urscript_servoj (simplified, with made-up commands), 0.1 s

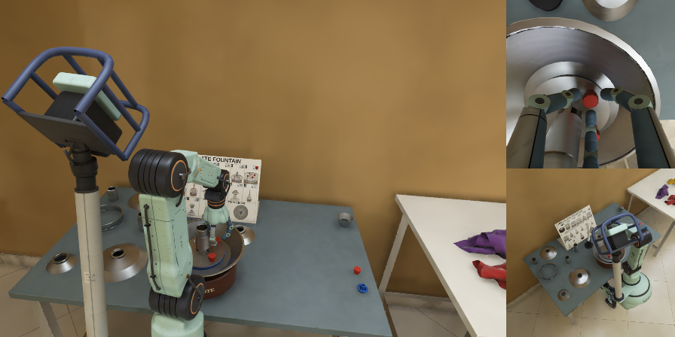R joints 11 -19 132 3 53 111, 278 -47 147, 0 0 -100, -56 -83 0, 35, tips 0 -26 146, 22 13 147, -22 13 146. Torso joints 58. Base. Camera -599 -237 913, 88 7 -47, 10 -99 4
servoj([0.1887, -0.3253, 2.3022, 0.0536, 0.9325, 1.9443])
rq_move(191)
set_thumb([0.000, -0.026, 0.146])
set_index([0.022, 0.013, 0.147])
set_middle([-0.022, 0.013, 0.146])
set_torso([0.058])
set_base([0.000, 0.000, 0.0000])

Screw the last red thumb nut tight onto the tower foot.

servoj([0.2007, -0.3672, 2.2340, 0.0528, 1.0433, 1.9379])
rq_move(188)
set_index([0.023, 0.013, 0.147])
set_middle([-0.023, 0.014, 0.146])
set_base([0.000, 0.000, -0.0002])
